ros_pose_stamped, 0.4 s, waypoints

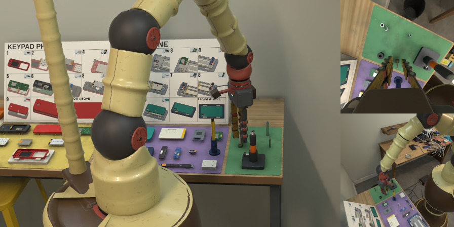R 539 247 46, 0 0 -100, -25 -97 0, 28. Camera -351 -1052 1021, 39 78 -49, 87 -49 -10
pose: {position: {x: 0.5386, y: 0.2466, z: 0.0465}, orientation: {x: -0.992, y: 0.124, z: 0.002, w: 0.000}}
gripper: {position: 0.0281}

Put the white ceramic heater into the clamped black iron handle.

pose: {position: {x: 0.5383, y: 0.2461, z: 0.0418}, orientation: {x: -0.992, y: 0.124, z: 0.000, w: 0.001}}
